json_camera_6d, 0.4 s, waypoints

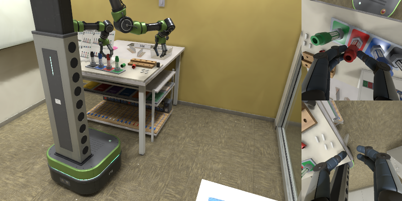R 69 -347 1805, -2 90 45, 75 31 -59, 24, tips 0 -21 145, 12 20 147, -12 20 147. L -347 -362 1937, 22 90 38, -95 10 31, 22, tips 0 20 145, 12 -19 147, -12 -19 147. Base. Camera 1437, 2 -89 -45
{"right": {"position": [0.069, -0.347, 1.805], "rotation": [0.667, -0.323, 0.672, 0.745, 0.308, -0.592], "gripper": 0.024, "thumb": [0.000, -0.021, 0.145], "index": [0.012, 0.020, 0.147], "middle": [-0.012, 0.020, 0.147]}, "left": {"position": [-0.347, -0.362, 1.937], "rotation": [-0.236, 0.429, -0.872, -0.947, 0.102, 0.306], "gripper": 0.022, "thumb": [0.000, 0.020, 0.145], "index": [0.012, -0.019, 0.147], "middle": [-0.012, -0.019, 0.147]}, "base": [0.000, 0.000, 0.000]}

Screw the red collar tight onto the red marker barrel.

{"right": {"position": [0.070, -0.347, 1.805], "rotation": [0.667, -0.323, 0.672, 0.745, 0.307, -0.592], "gripper": 0.024, "thumb": [0.000, -0.021, 0.145], "index": [0.012, 0.020, 0.146], "middle": [-0.012, 0.020, 0.147]}, "left": {"position": [-0.345, -0.362, 1.939], "rotation": [-0.947, 0.128, -0.294, -0.315, -0.200, 0.928], "gripper": 0.007, "thumb": [0.000, 0.010, 0.142], "index": [0.012, -0.012, 0.144], "middle": [-0.012, -0.010, 0.144]}, "base": [0.000, 0.000, 0.000]}
